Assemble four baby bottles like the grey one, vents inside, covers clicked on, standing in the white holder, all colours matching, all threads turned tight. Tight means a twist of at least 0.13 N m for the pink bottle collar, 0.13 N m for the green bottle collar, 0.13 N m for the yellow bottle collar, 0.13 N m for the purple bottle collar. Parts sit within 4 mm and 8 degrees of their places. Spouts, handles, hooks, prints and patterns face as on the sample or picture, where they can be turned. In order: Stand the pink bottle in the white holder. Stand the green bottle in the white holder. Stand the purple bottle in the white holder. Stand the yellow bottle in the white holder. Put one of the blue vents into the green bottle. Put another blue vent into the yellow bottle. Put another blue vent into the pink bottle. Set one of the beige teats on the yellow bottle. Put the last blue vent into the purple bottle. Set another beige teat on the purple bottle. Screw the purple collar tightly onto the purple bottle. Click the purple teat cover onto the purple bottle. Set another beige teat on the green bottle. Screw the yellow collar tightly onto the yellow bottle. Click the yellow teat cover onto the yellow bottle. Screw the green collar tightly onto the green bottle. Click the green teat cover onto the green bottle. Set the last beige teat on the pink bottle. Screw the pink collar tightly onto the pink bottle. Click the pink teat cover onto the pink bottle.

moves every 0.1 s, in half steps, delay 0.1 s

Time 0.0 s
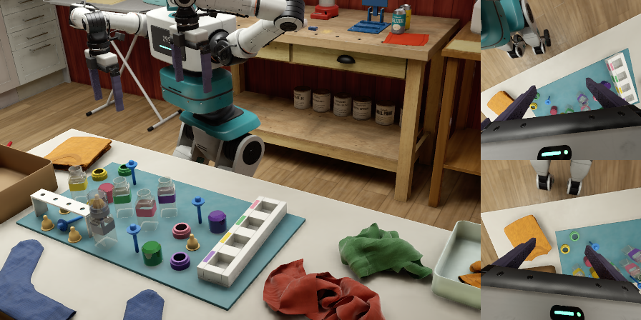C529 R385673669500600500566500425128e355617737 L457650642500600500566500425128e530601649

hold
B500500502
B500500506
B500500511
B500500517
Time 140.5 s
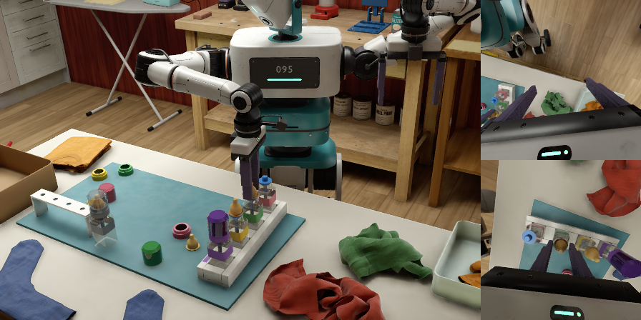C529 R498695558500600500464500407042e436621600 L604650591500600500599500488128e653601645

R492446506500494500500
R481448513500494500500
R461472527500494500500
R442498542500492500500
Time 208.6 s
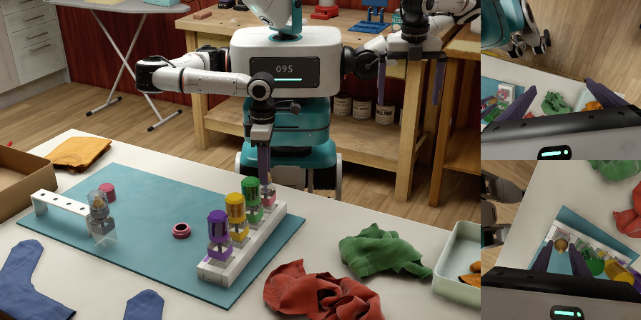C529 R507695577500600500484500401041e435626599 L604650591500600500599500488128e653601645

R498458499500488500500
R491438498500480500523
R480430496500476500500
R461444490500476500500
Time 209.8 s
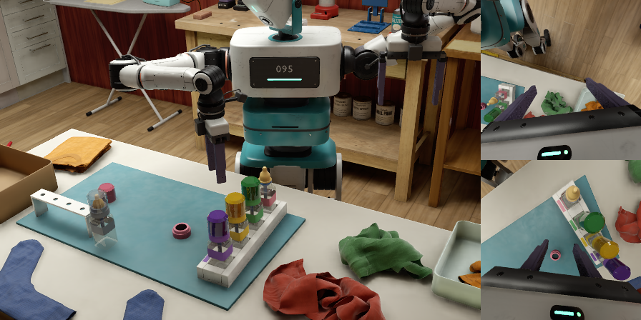C529 R473688568501600500536500407064e413629614 L604650591500600500599500488128e653601645

R413564477500466503500
R425572479499466502500
R439586484499464502500
R457586489499468502500
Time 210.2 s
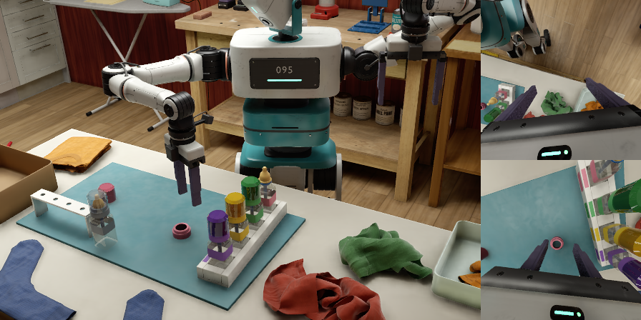C529 R454703563501600500560500420064e406637621 L604650591500600500599500488128e653601645

R478572494500476500500
R491546498500484500500
R498520499
hold
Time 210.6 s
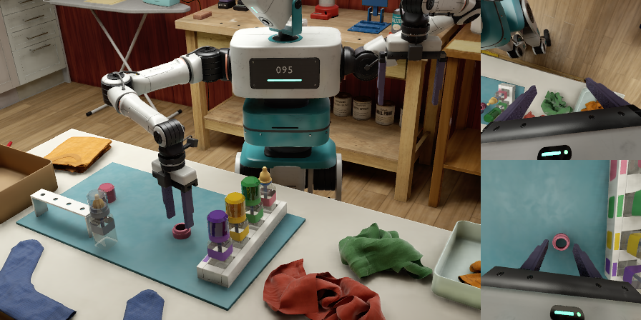C529 R448718562500600501574500433064e405643623 L604650591500600500599500488128e653601645

hold
hold
R500518500
R500538500
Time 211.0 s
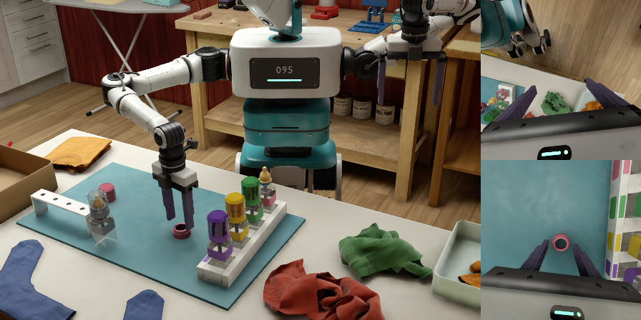C529 R448719562500600500574500433064e405643622 L604650591500600500599500488128e653601645

R500540500
R500530500
R500516500
hold
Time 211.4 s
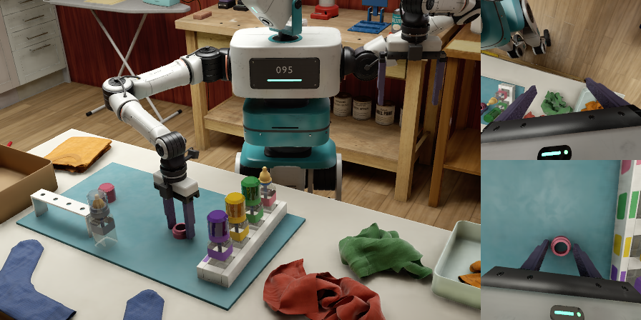C529 R448727562500600500574500433064e405646622 L604650591500600500599500488128e653601645

hold
R500500500500500500482
hold
hold
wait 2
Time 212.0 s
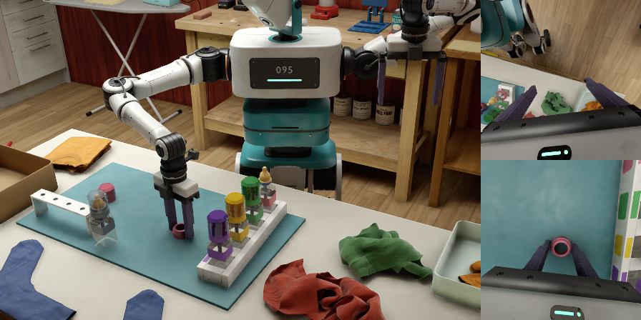C529 R448727562500600500574500433050e405647622 L604650591500600500599500488128e653601645

hold
hold
R500500500500500500496
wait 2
R503474503500496500500
R508446507500488500500
R519424514500480500500e495466503
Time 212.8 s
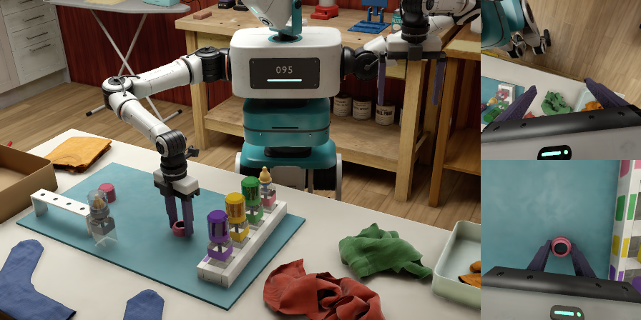C529 R449723562500600500576500435050e405646622 L604650591500600500599500488128e653601645

R537414524500474500500e499460502 Le502496501
R555420535500472500500
R567430542502470501500
R574436543502470501500
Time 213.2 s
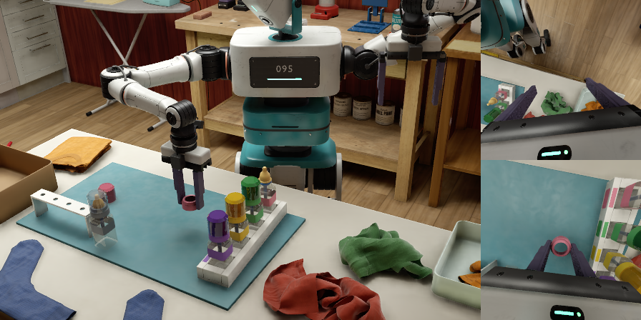C529 R458706568500600499587500451050e405638623 L604650591500600500599500488128e653600645

R578440539501470498500
R583442533501470498500
R587444525501470498500
R590446518501470498500e555464452
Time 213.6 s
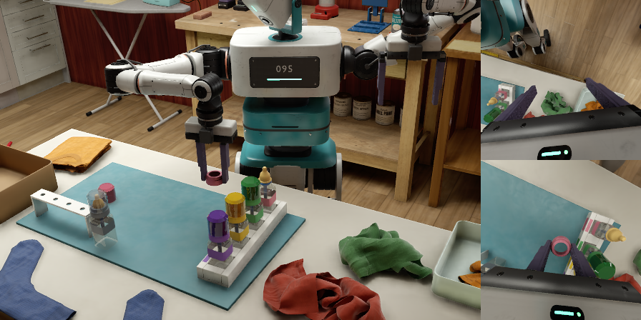C529 R476692576500600499596500472050e410633616 L604650591500600500599500488128e653600645

R594452511500472500500e565464450
R597466502500472500500e575472448
R596480496501472498500
R583492493501476498500
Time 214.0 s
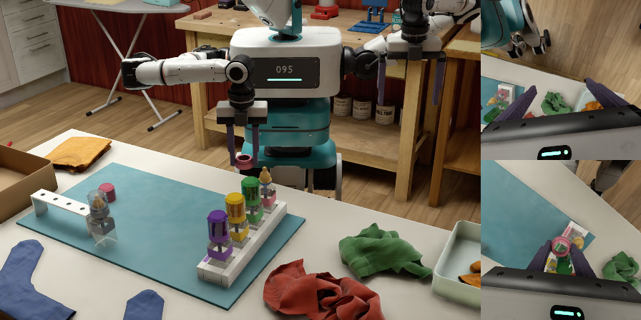C529 R499683578499600500600501497050e429625603 L604650591500600500599500488128e653600645

R562500493498482499500
R532502496
R510502498
hold
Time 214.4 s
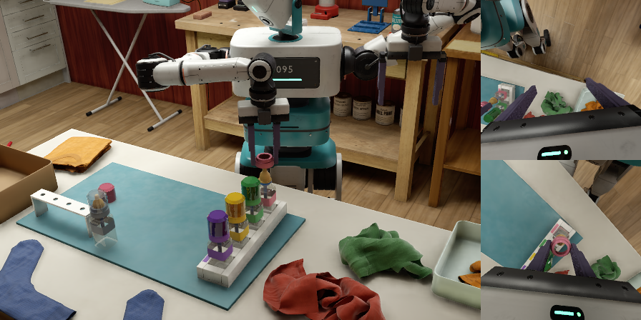C529 R507683577500600500600500505050e436624599 L604650591500600500599500488128e653600645

hold
R500520500
R499542502
R497552500
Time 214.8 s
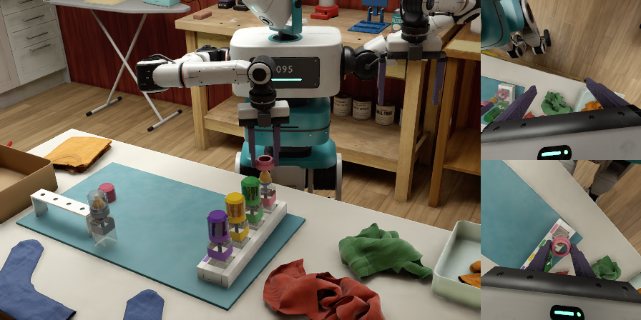C529 R508686577500600500600500505050e436625599 L604650591500600500599500488128e653601645

R498548499
R500536500
R500526500
R500522500
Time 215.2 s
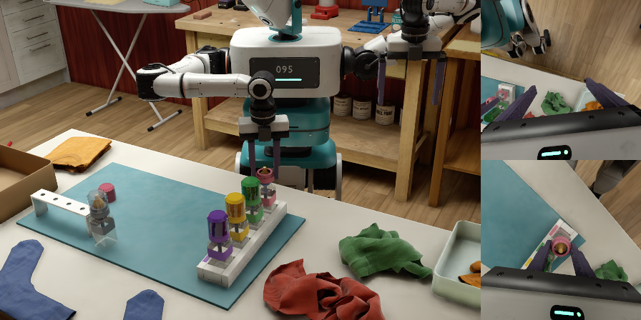C529 R507695577500600500600500505050e435631598 L604650591500600500599500488128e653601645

R500518500
R500512500
hold
hold
hold
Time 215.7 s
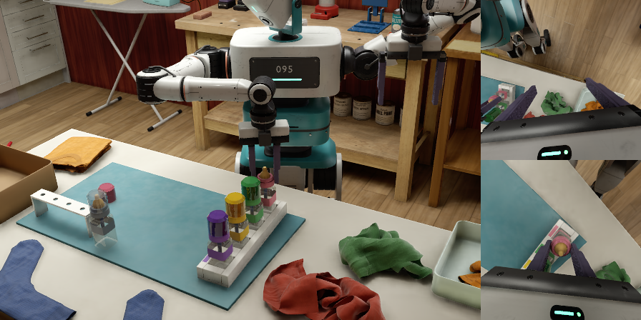C529 R507698577500600500600500505050e435632598 L604650591500600500599500488128e653600645

R500504500500542500500
R500504500500586500500e497486503
R500504500500604500500
R500504500500606500500
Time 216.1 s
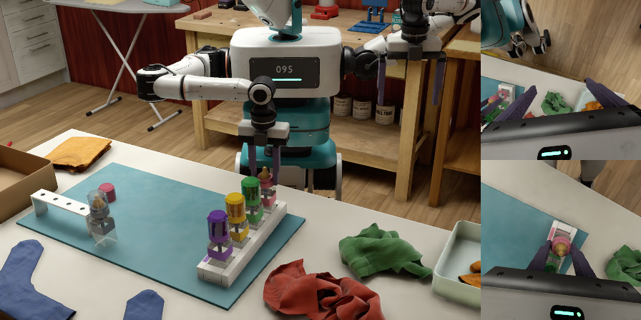C529 R507698577500600500593500464050e435631598 L604650591500600500599500488128e653601645

R500504500500606500500
R500504500500606500500
R500504500500606500500
R500504500500606500500
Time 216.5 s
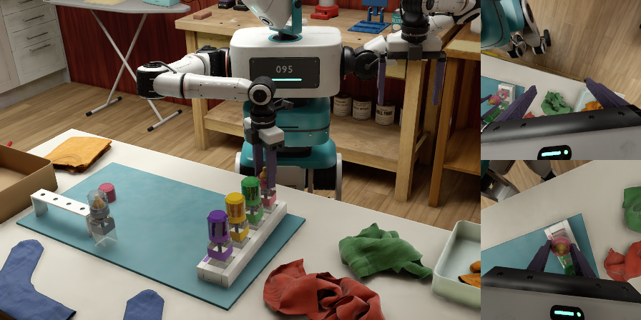C529 R507698577500600500540500408050e435629598 L604650591500600500599500488128e653601645

R500504500500606500500e500486503
R500504500500606500500
R500504500499606502500
R500504500499604502500
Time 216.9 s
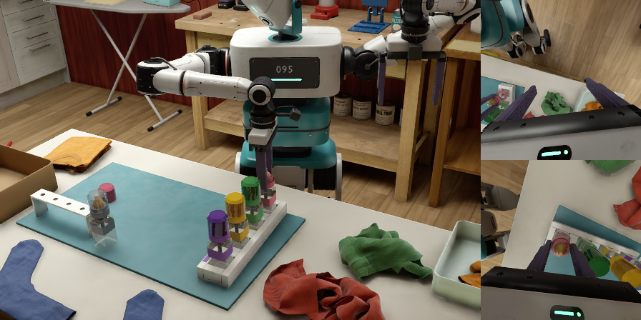C529 R507698577500600500463500407050e435627599 L604650591500600500599500488128e653601645

R500504500500604500500
R500504500500606500500
R500504500500606500500e503482503
R500504500500606500500
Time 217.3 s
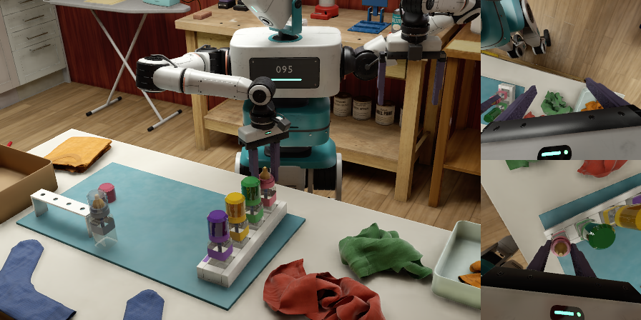C529 R507699577500600500408500461050e436625599 L604650591500600500599500488128e653601645

R500504500500606500500
R500504500500606500500
R500504500502606501500
R500504500502606501500e507480504
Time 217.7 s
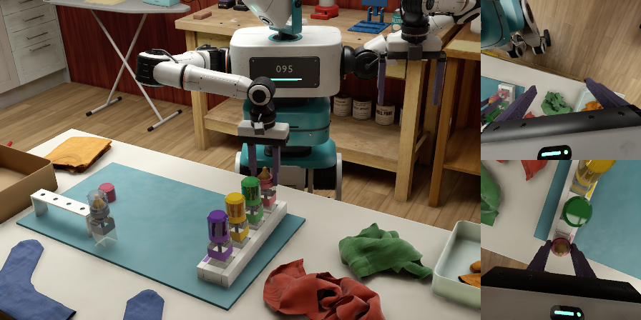C529 R507699577500600500408500538050e436621600 L604650591500600500599500488128e653600645

R499504502500606500500
R499504502500604500500
R500504500502604501500
R500504500502598501511
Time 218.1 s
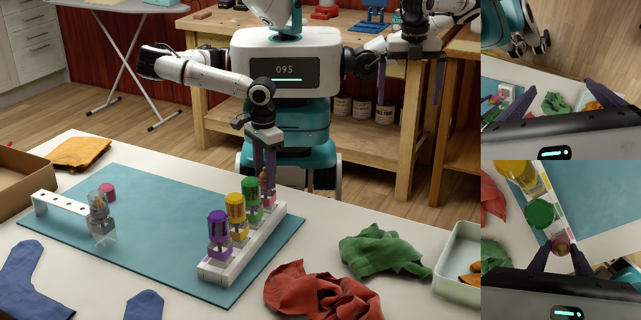C529 R507699577500600500462500592050e437617601 L604650591500600500599500488128e653601645

R499502502500562500500
R499502502500524500500
hold
R501500498500492500500
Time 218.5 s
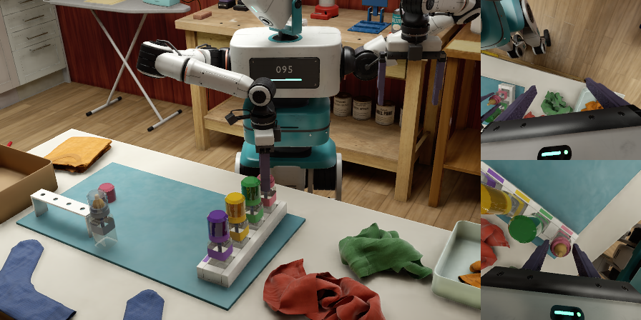C529 R507699577500600500499500600061e438615601 L604650591500600500599500488128e653601645

R500500500500454500500
R500500500500414500500
R500500500500394500500
R500500500500390500500
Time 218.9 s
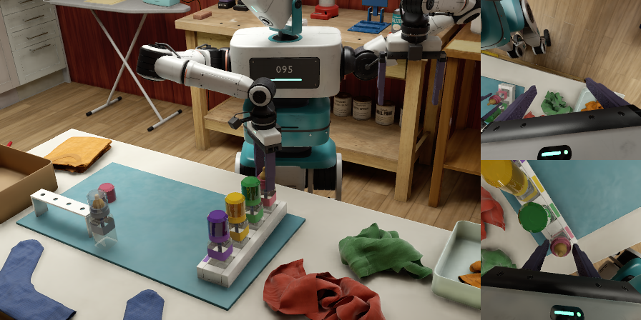C529 R507699577500600500456500590061e437617601 L604650591500600500599500488128e653601645

R500500500500390500500e497512497
R498500499500392500500
R500500500500392500500
R500500500500390500500
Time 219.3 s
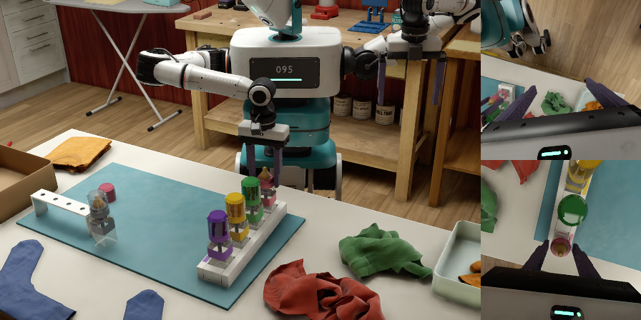C529 R507699577500600500404500529061e436620600 L604650591500600500599500488128e653601645

R500500500500390500500
R500500500500392500500
R500500500500392500500
R500502500500390500500e503508497
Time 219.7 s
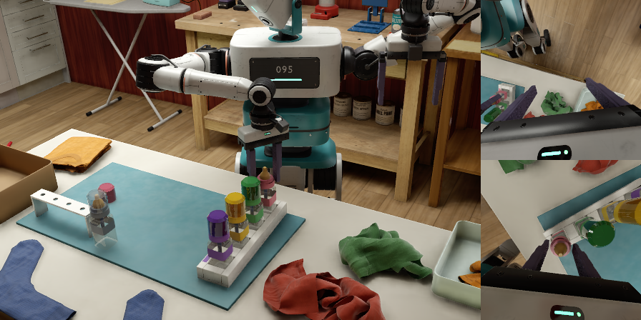C529 R507699577500600500414500449061e436625599 L604650591500600500599500488128e653601645

R500502500500390500500
R500500500500392500500
R500500500500392500500
R500500500500390500500
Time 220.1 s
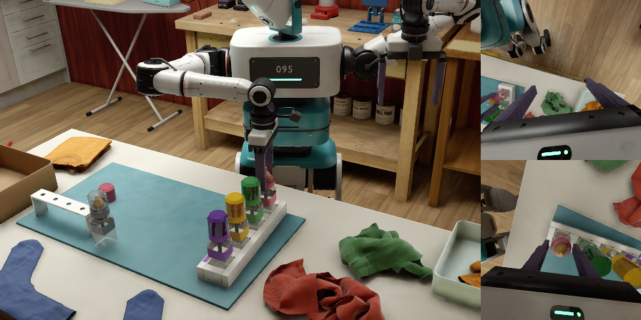C529 R507699577500600500479500402061e435627599 L604650591500600500599500488128e653600645

R500500500500390500500
R500500500500392500500
R500500500500392500500e501506498
R500500500500390500500
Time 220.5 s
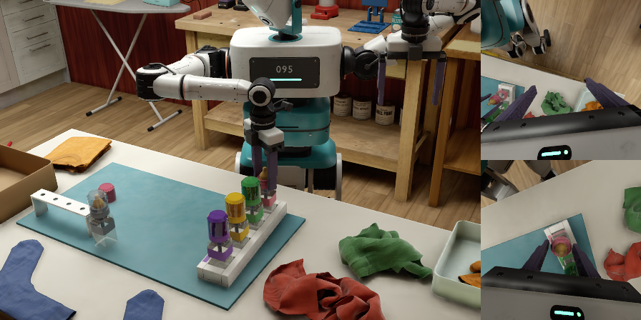C529 R507699577500600500558500419061e435630598 L604650591500600500599500488128e653601645

R500500500500390500500
R500500500500392500500
R500500500500392500500
R500500500500390500500e504502498
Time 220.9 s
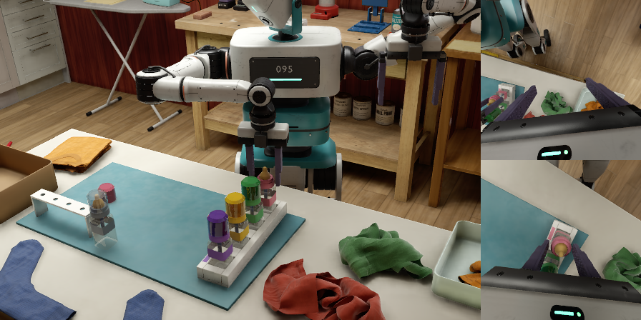C529 R507699577501600500600499498061e435633598 L604650591500600500599500488128e653600645

R500500500500390500500
R500500500499392502500
R500502500499392502500
R500500500500398500500
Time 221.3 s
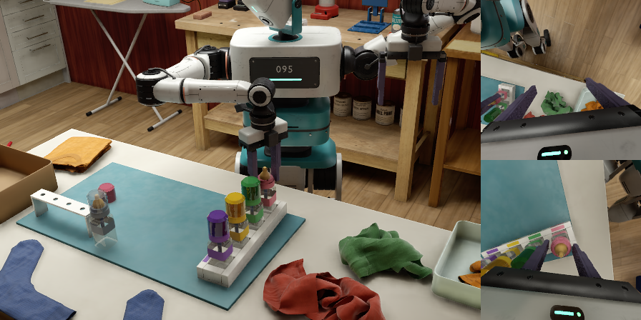C529 R507699577500600500576500565061e435634598 L604650591500600500599500488128e653600645

R500500500500436500500
R500500500500478500500
hold
R500500500500500500485
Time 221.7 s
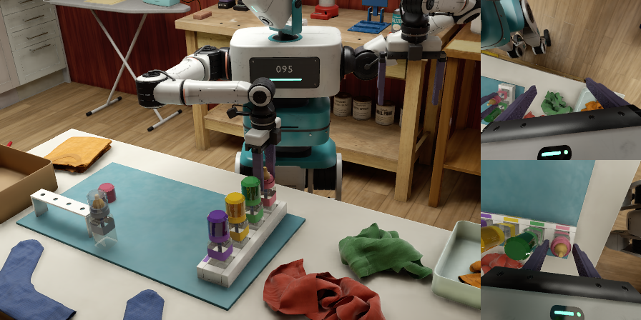C529 R507699577500600500546500589061e435635598 L604650591500600500599500488128e653600645

hold
hold
hold
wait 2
R500500500500508500496
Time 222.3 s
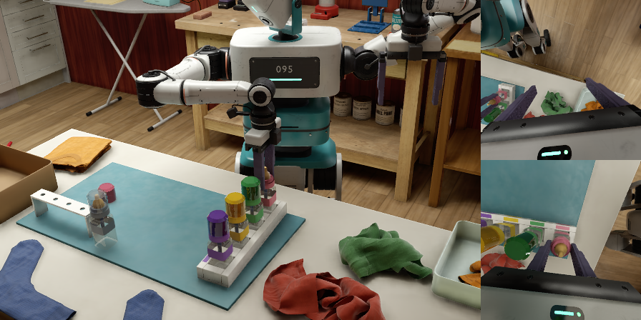C529 R507699577500600500546500589050e435635598 L604650591500600500599500488128e653600645

R500500500500544500500
R500500500500584500500
R500500500500602500500e502486501
R498502499500604500500
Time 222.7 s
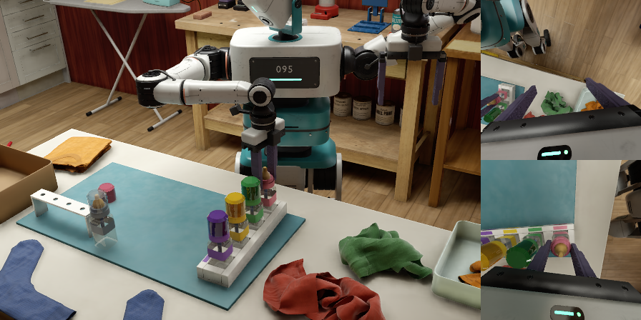C529 R507699577500600500572500569050e435635598 L604650591500600500599500488128e653600645

R498502499500604500500
R498502499500604500500
R500502500500604500500
R500502500500604500500
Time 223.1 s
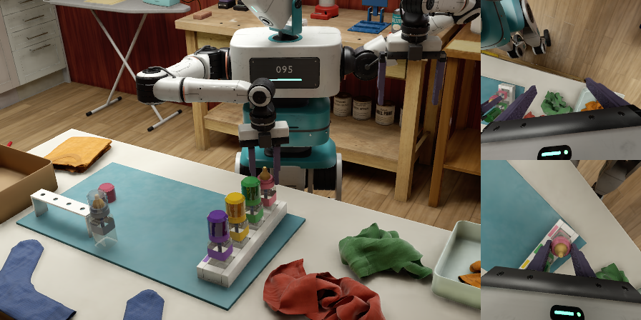C529 R507699577501600500600499498050e435633598 L604650591500600500599500488128e653601645

R500502500500604500500e502486501
R500502500500606500500
R500502500500606500500
R498502499500604500500
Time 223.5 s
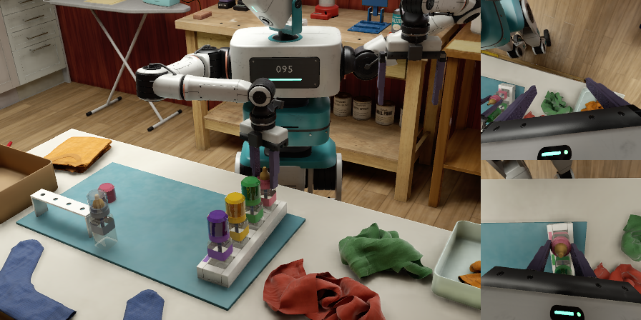C529 R507699577500600500568500427050e435630598 L604650591500600500599500488128e653600645

R498502499500604500500
R500502500500604500500
R500502500500604500500e504486501
R500502500500606500500
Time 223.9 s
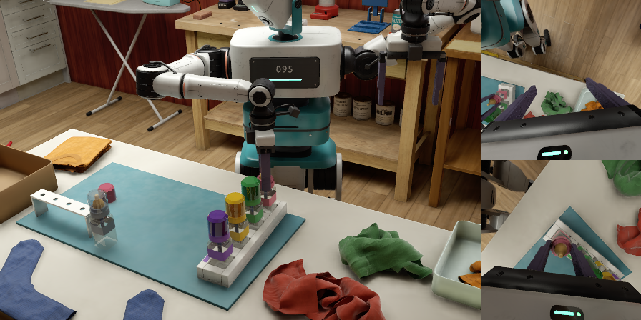C529 R507700577500600500496500400050e435629598 L604650591500600500599500488128e653600645

R500502500500606500500
R500502500500604500500
R500502500500604500500
R500502500500604500500e503484503
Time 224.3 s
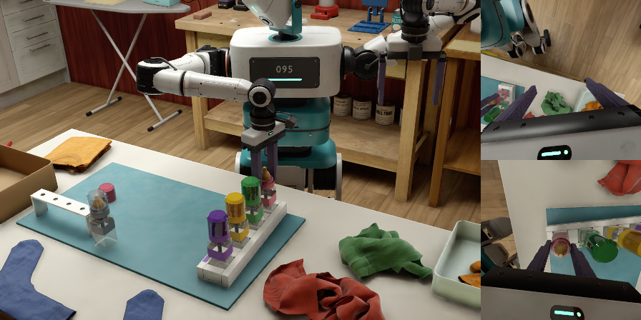C529 R507700577500600500426500433050e435626599 L604650591500600500599500488128e653601645

R500502500500604500500
R500502500500604500500
R500502500500606500500
R500502500500598500500
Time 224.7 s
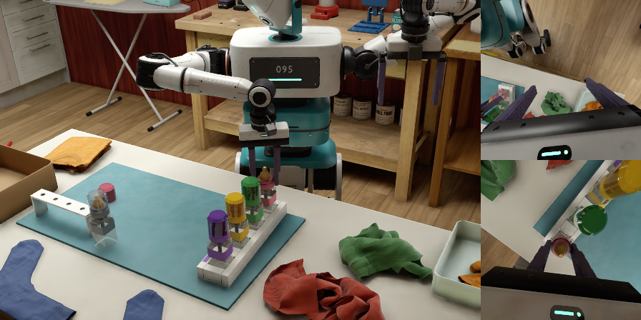C529 R507700577500600500400500505050e436623599 L604650591500600500599500488128e653601645

R500502500500560500500
R498502499500522500500
hold
hold
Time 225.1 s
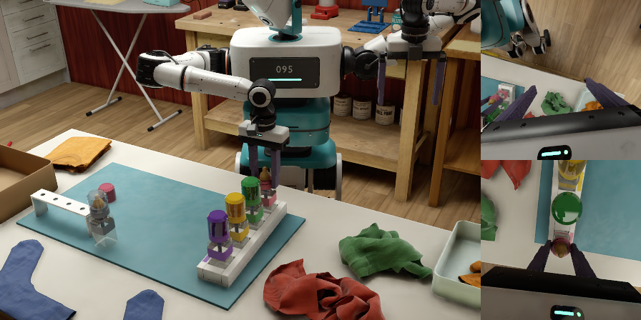C529 R507700577500600500413500550050e436622600 L604650591500600500599500488128e653601645

R498502499499544502500
R500502500499586502500e506482502
R500502500500590500504
R498502499500578500500
